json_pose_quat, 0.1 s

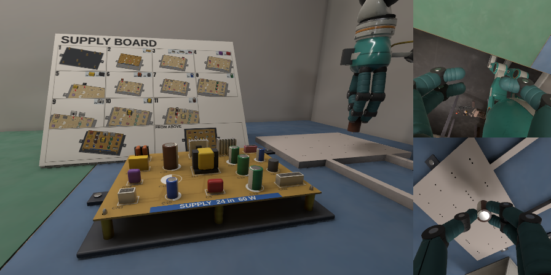R 521 -417 92, 1 -1 -100, -85 52 -1, 12, tips 0 -15 145, 12 14 147, -12 16 147. L 272 326 202, 0 1 -100, 28 -96 -1, 43, tips 0 31 130, 12 -29 130, -12 -29 131. Base. Head -11 15. Camera 186 -18 149, 95 -19 -26, -19 -98 0
{"right": {"position": [0.521, -0.417, 0.092], "rotation": [0.001, -0.488, 0.873, -0.004], "gripper": 0.012, "thumb": [0.000, -0.015, 0.145], "index": [0.012, 0.014, 0.147], "middle": [-0.012, 0.016, 0.147]}, "left": {"position": [0.272, 0.326, 0.202], "rotation": [0.003, -0.990, -0.139, 0.000], "gripper": 0.043, "thumb": [0.000, 0.031, 0.130], "index": [0.012, -0.029, 0.130], "middle": [-0.012, -0.029, 0.131]}, "base": [0.000, 0.000, 0.000], "head": [-0.196, 0.264]}

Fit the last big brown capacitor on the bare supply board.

{"right": {"position": [0.508, -0.367, 0.096], "rotation": [-0.001, -0.625, 0.780, -0.001], "gripper": 0.000, "thumb": [0.000, -0.004, 0.141], "index": [0.012, 0.006, 0.144], "middle": [-0.012, 0.006, 0.144]}, "head": [-0.199, 0.265]}
